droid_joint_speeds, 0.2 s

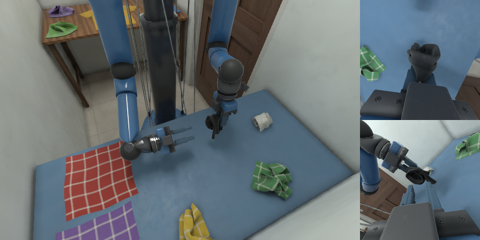R joints 10 -1 75 87 -98 -71, 410 -50 880, 2 100 0, 82 -2 -57, 28. L joints -23 -4 120 -3 -107 -69, 401 92 880, 15 -1 -99, -99 2 -15, 16. Torso joints 699. Base. Camera 736 -228 1444, -56 23 -79, 36 93 2

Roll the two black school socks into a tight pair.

[0.00, 0.00, 0.00, 0.00, 0.00, 0.00, 0.70, 0.30, -0.20, 0.17, 0.09, -0.08, -0.26, 0.91, 0.000, 0.000, 0.000, 0.00]
